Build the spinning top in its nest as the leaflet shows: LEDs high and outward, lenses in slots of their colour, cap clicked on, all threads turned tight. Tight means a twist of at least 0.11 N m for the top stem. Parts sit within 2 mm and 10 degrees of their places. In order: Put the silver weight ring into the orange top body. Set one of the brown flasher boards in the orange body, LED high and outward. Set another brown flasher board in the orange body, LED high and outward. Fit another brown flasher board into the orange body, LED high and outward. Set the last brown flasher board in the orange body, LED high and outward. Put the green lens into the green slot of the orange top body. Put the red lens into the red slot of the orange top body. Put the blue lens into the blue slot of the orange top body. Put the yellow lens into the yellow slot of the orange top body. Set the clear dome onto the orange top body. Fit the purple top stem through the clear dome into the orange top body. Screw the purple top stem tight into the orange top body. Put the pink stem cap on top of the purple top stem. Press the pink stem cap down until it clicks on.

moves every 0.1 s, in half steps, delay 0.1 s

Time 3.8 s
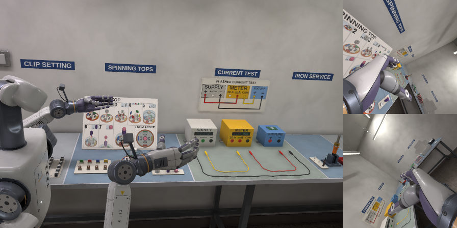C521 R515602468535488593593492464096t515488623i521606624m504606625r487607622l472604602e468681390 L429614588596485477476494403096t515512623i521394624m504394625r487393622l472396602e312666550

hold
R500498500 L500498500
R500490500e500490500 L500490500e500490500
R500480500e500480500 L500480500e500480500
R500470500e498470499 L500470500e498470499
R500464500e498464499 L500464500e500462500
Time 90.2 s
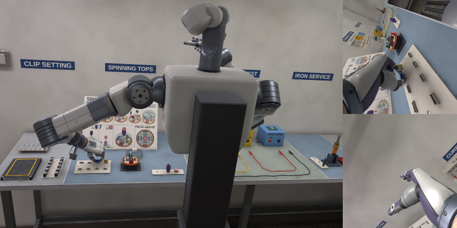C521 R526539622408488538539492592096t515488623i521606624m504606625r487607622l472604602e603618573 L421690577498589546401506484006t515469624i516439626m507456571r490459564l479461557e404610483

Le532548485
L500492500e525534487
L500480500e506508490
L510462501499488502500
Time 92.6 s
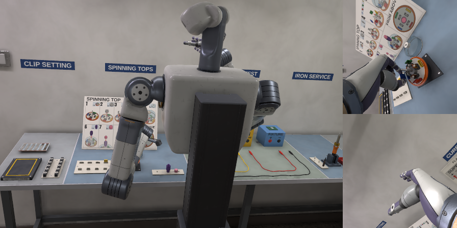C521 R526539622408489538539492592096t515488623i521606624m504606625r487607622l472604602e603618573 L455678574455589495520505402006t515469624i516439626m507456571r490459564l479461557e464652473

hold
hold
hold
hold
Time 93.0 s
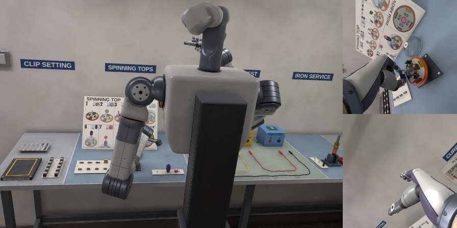C521 R527539622408488538539492592096t515488623i521606624m504606625r487607622l472604602e603618573 L455678575455589495520505402006t515469624i516439626m507456571r490459564l479461557e464652474

hold
L500504500
L502508501
L500508503
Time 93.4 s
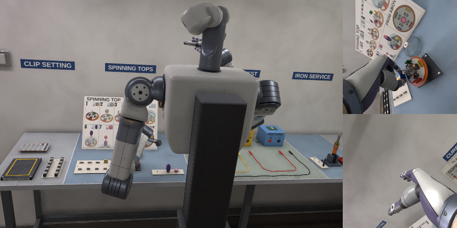C521 R526539622408488538539492592096t515488623i521606624m504606625r487607622l472604602e603618573 L455678575455589495520505402006t515469624i516439626m507456571r490459564l479461557e464652474

L500506500
L500504500
hold
hold
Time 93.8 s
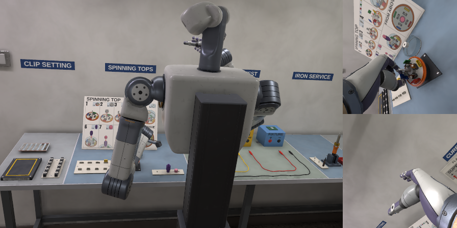C521 R526539622408488538539492592096t515488623i521606624m504606625r487607622l472604602e603618573 L455680575455589495519505402006t515469624i516439626m507456571r490459564l479461557e464652473

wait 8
L500502500
L500504500
L500506500
L500506500
hold
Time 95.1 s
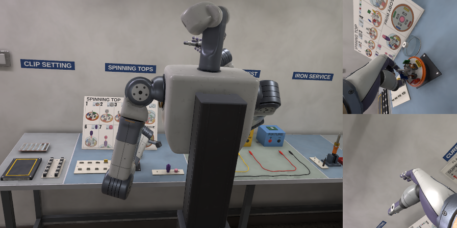C521 R526539622408488538539492592096t515488623i521606624m504606625r487607622l472604602e603618573 L455680575455589495519505402006t515469624i516439626m507456571r490459564l479461557e465652473

hold
hold
L500502500
L500506500
L500506500
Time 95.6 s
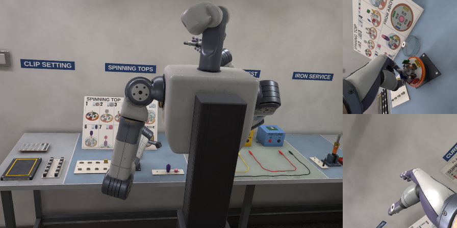C521 R526539622408488538539492592096t515488623i521606624m504606625r487607622l472604602e603618573 L455681575455589495520505402006t515469624i516439626m507456571r490459564l479461557e465652473

hold
hold
hold
Lt500499500i500501500
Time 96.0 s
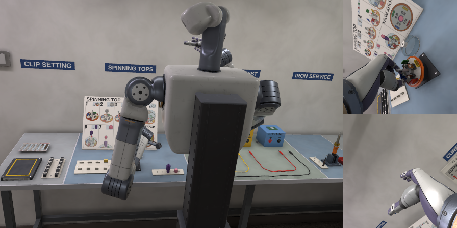C521 R526539622408488538539492592096t515488623i521606624m504606625r487607622l472604602e603618573 L455682575455589495520505402006t515469624i516439626m507456571r490459564l479461557e465652473

Lt500501500i500499500
Lt500503500i500497500
Lt500504500i500496500
hold
